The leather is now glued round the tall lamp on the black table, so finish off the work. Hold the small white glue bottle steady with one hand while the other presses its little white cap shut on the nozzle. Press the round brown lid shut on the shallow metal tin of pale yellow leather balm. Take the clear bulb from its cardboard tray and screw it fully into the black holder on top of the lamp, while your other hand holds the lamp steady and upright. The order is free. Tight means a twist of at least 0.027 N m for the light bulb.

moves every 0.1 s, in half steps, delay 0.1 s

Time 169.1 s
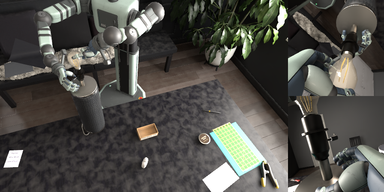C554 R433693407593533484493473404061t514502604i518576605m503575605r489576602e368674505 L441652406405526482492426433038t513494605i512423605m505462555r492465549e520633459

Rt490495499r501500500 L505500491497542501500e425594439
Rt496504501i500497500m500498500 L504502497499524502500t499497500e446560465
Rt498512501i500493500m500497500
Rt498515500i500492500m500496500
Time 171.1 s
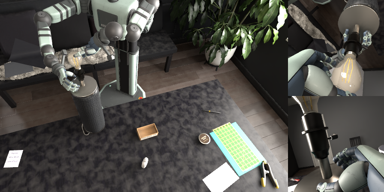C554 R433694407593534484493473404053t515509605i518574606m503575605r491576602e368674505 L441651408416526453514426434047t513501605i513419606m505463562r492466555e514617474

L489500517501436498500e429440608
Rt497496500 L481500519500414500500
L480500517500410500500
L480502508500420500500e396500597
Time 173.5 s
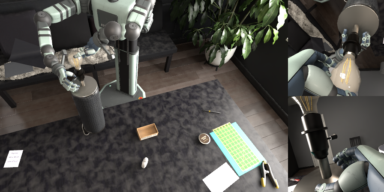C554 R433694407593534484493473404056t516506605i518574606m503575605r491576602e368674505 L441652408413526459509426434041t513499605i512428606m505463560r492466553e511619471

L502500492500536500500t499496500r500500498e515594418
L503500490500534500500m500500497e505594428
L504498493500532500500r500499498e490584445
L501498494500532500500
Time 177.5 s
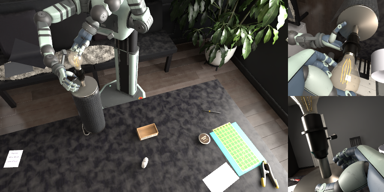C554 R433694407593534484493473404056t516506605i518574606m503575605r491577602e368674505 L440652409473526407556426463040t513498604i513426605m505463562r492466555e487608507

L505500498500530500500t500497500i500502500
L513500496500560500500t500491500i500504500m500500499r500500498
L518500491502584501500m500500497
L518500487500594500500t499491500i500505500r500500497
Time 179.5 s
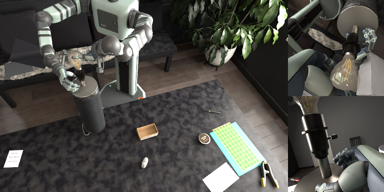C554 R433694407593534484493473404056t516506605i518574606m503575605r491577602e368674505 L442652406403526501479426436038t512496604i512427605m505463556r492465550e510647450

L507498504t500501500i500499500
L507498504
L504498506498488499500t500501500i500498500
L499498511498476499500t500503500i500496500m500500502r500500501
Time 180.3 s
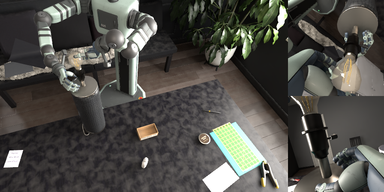C554 R434694407593534484493473404056t516506605i518574606m503575605r491577602e368674505 L443651407405525479494425434048t513502604i512420605m505463560r492466553e515640453

L496502516503480499500m500500501e478436547
L498502513502478501500m500500501e474434554
L500500509500476500500
L499500506500476500500
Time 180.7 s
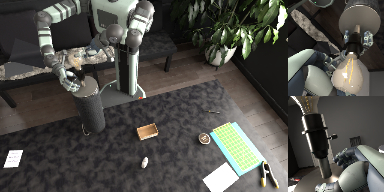C554 R434694407593534484493473404056t516506605i518574606m503575605r491577602e368674505 L442652408410526464505426433048t513502604i513420605m505463562r492467555e510626463

L499500506500476500500
L497502505500476500500
L496500507498476499500
L496500507500476500500
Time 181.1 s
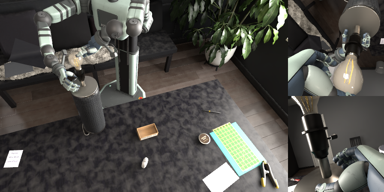C554 R434694407593534484493473404056t516506605i518574606m503575605r491577602e368674505 L442652409418526449517426435048t513502604i513420605m505463562r492467555e505617475

L489500512500452500500
L482502518501420498500
L478500516500410500500
L478500509500418500500e419502602
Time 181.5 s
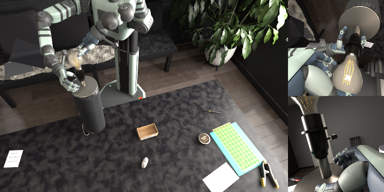C554 R434694407593534484493473404056t516506605i518574606m503575605r491576602e368674505 L441652410446526420542425448048t513502604i513420605m505463562r492467555e493609494

L487502500500448500500e457506554
L497502496500478500500e484504519
hold
hold
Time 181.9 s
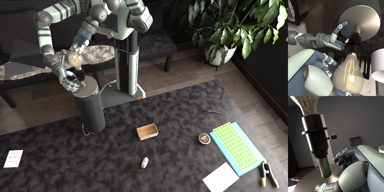C554 R433694407593534484493473404057t516505605i518574606m503575605r491576602e368674505 L439652409473525407556425464048t513502604i513420605m505463562r492467555e482609508

hold
L501500503500500500500
L502500501t500496500i500503500
L504500497t500494500i500506500
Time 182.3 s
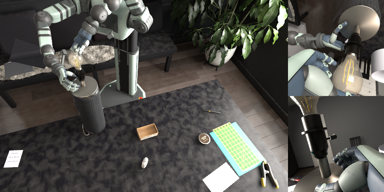C554 R433694407593534484493473404057t516505605i518574606m503575605r491576602e368674505 L439652409473525407556426464046t513501604i513421605m505463562r492467555e482610509

L505500494501500498500t500494500i500506500e512498486
Lt500500501i500506500e516496486
L501500498502500501500i500506500
Li500506500
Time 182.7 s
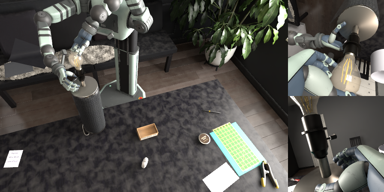C554 R433694407593534484493473404057t516505605i518574606m503575605r491576602e368674505 L440652409474526407555425463042t512500604i513428605m505463562r492467555e484609507

L504500497500510500500t500494500i500503500
L511500497500538500500t500491500i500504500m500500497r500499498
L516498495500568500500r500500497
L518500491500590500500
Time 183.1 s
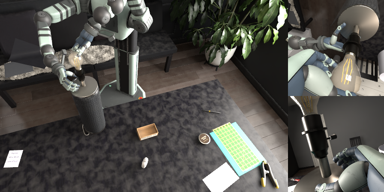C554 R433694407593534484493473404056t516506605i518574606m503575605r491577602e368674505 L440652409458526413548426454040t513499605i513429605m505463561r492466554e488608503

L517502489500590500500i500505500m500500497r500500498
L513502488499568502500t498494500r500499498
L505500494500544500500e554552413
L500500500500534500500e544552428
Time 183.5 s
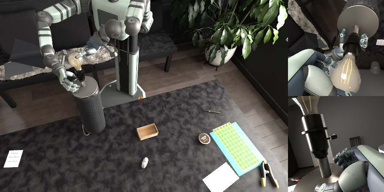C554 R433694407593534484493473404057t517505605i518574606m503575605r491576602e368674505 L442652407417526451515426435040t512499604i512429605m505463557r492466551e508617474

L502498501500532500500
R501506503 L502500496500532500500i501505500m500500499r500499499
L501500494500532500500e519590424
L501500494497532501500
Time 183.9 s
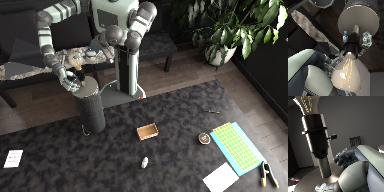C554 R433694407593534484493473404057t517505605i518574606m503575605r491576602e368674505 L442652407408527473499426433040t513498604i512429605m505463556r492465550e514632459

L501498494497530501500
L500500496500530500500
L500500496500532500500
L498500499500526500500
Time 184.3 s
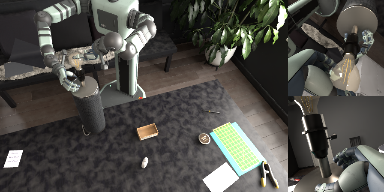C554 R433694407593534484493473404056t516506605i518574606m503575605r491577602e368674505 L442652406404526491486426435039t512497604i512428605m505463556r492464550e514643452

L499500502500514500500
L498500504500504500500
hold
L498500504500500500500
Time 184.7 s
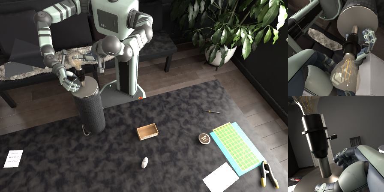C554 R433694407593534484493473404056t517506605i518574606m503575605r491577602e368674505 L442652406403526500480426436039t512497604i512428605m505463556r492464550e510647450

hold
hold
Lt499483499i502519498r500501500
Lt502462493i505539489e502496501
Lt504447483i507550478m500500499
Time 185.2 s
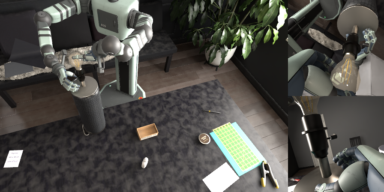C554 R433694407593534484493473404056t517506605i518574606m503575605r491577602e368674505 L442652406403526501480426436038t512497604i512428605m505463556r492465550e510647450

L500500504t501473497i502526495e505494503
L501500503t499501500i498499500m500500501r500499500e504496502
L503498504t499502500i499498500m500500501e504496502
L505498503i500498500e504496502
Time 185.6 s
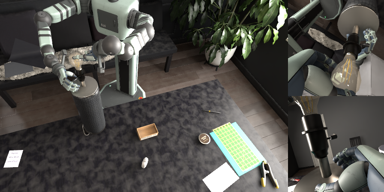C554 R433694407593534484493473404056t516506605i518574606m503575605r491577602e368674505 L443652406403526501480426436039t512497605i512428605m505463556r492465550e513645451

L505496507498490499500t500501500i500499500
L500496513498472499500t500501500i500498500
L495498518498460499500t500505500i500494500
L494500520500456500500t500504500i500493500m500500503r500501503
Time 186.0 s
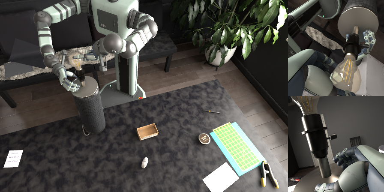C554 R433694407593534484493473404057t517505605i518574606m503575605r491576602e368674505 L443652406404527492485426435041t512499605i512427605m505463556r492464550e517640453

L495500518500456500500t500502500m500500504r500501504
L495500513500454500500t501499500m500500504r500501504
L496500512500452500500m500500503r500501503
L495502511500452500500e457440584
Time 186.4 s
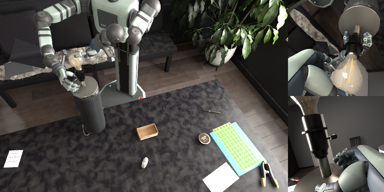C554 R433694407593534484493473404056t517506605i518574606m503575605r491577602e368674505 L442652408413526457510426434048t513502605i512420605m505463561r492466554e515617474

L488500514500436500500e435440606
L480500517500414500500m500500501e415446632
L479500514500408500500e414466624
L478502507500420500500e394496598
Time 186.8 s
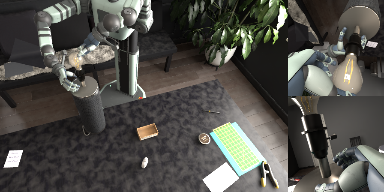C554 R434694407593534484493473404057t517505605i518574606m503575605r491576602e368674505 L441652409439526425537426444047t513501605i512420605m505463562r492466555e504608493

L485502499500448500500e405512559
L492502498500478500500
hold
hold
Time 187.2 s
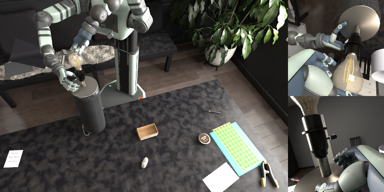C554 R433694407593534484493473404056t517506605i518574606m503575605r491577602e368674505 L439652409474526407556425464047t513501605i512420605m505463562r492466555e488608507

L507502499i501501500
L509502496t500497500i501505500
L507502495t500496500i500506500
L504500497t500496500i500506500
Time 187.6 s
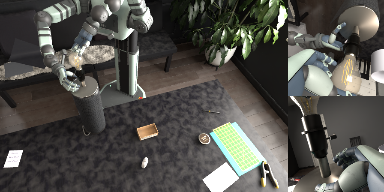C554 R433694407593534484493473404056t517506605i518574606m503575605r491577602e368674505 L441652408473526407556425463044t513500605i513423605m505463562r492466555e488608506

Lt500496500i500506500
L500500500500504500500t500501500i500506500
L505500498500530500500t500497500i500504500m500500499
L513498496502560501500t499494500i500505500m500500497r500500498
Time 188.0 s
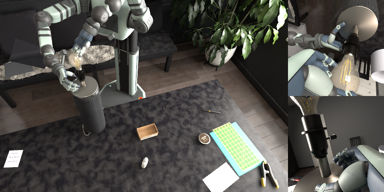C554 R433694407593534484493473404056t516506605i518574606m503575605r491577602e368674505 L440652408472526408555425463040t513498605i513427605m505463562r492466555e488608506

L519498489502584501500
L520500488500594500500t498492500i500505500m500500497r500500497
L515502488497578501500t498493500i500506500m500500497
L508502493497554501500r500500498e556560400
